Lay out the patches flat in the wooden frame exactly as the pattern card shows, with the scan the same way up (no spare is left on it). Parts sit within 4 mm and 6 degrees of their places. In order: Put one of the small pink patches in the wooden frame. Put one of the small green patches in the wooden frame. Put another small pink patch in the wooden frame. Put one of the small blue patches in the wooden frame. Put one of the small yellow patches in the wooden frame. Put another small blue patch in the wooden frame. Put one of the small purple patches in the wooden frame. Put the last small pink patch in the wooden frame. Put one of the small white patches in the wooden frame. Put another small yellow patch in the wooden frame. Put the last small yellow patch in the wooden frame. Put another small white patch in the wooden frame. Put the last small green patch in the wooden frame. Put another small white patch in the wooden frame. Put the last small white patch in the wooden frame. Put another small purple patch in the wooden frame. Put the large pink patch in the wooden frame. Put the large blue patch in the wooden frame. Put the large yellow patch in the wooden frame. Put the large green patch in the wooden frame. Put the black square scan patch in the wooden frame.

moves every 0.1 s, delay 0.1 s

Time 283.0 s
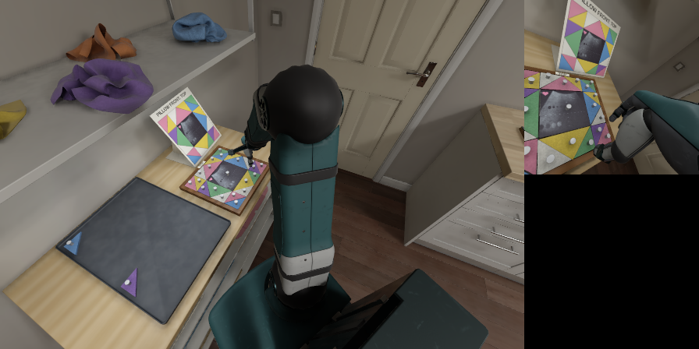C549 R485650400500600500478500598032t515514624i515579626m506543574e510537309

hold
hold
hold
hold
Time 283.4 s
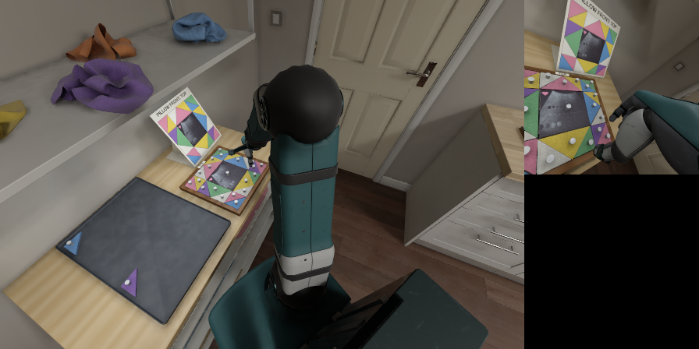C549 R486650400500600500478500598032t515514624i515579626m506543574e510537309

done
